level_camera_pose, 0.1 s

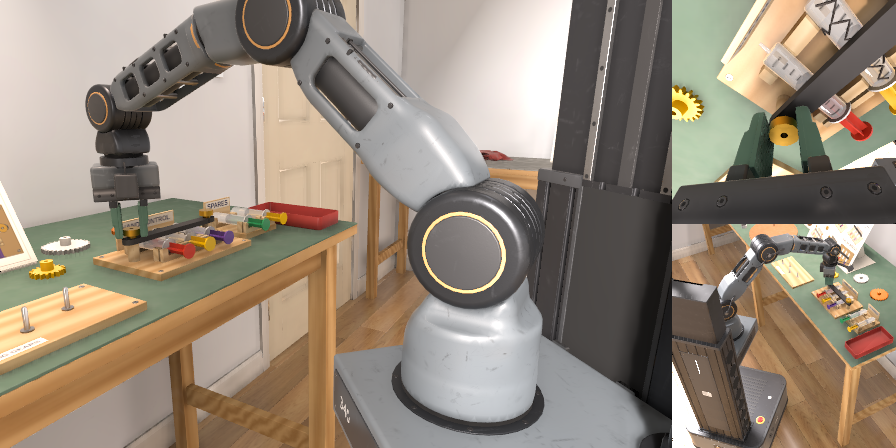R -330 192 730, 0 100 0, 92 0 39, 25. Base. Camera 259, 0 24 97, 100 -1 0
R418548433500600500592500539025 B500500500

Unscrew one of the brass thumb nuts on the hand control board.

R417548432500600500571500570035
